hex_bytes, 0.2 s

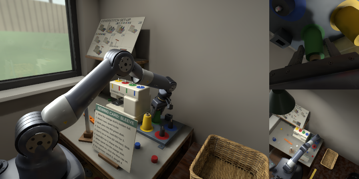R 152 450 826, -17 95 25, -81 1 -58, 60. Base. Camera 520, 1 33 94, 100 -4 0

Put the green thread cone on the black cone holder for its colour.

800800800800800800576800800800
